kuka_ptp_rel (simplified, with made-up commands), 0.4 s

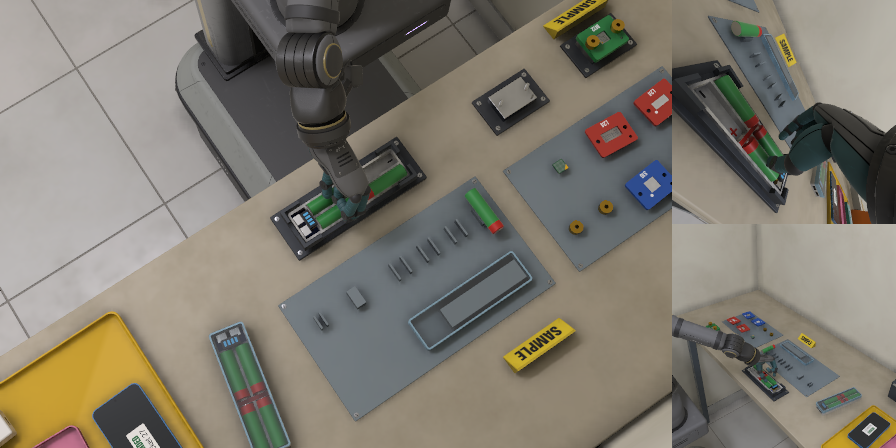R joints 53 -14 16 126 34 30 -65, 402 -192 38, 7 -28 -96, 100 1 7, 16, tips 10 19 104, 13 59 105, 5 36 62. Torso joints 335. Base. Camera 704 -404 1230, -23 16 -96, 56 83 0

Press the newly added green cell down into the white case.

PTP_REL {A1 0.54, A2 -0.79, A3 0.41, A4 -1.27, A5 -1.42, A6 1.77, A7 1.84}
GRIP(4.7)
SET_thumb({thumb_x 1.7, thumb_y 1.9, thumb_z -1.1})
